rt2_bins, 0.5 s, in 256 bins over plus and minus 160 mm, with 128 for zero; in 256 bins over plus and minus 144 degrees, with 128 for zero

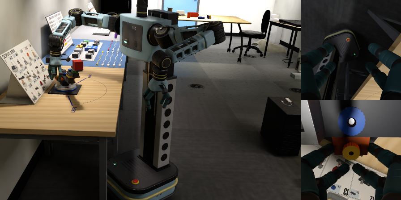R 468 -280 84, 9 -1 -100, 10 99 0, 48, tips 18 -32 131, 19 33 131, -19 10 126, -19 -10 126. L 283 439 135, -6 -16 -98, 94 -35 0, 54, tips 19 35 131, 19 -35 131, -19 -35 131, -19 35 131. Base. Camera 1132 1426 674, -59 -72 -37, -78 62 6

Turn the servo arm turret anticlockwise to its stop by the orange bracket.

0 125 146 128 128 128 147 177 128 122 130 128 136 130 128 135 130 128 121 130 128 128 128 128 128 128 131 128 128 128 128 128 128 128 128 128 128 128 128 128 128 128
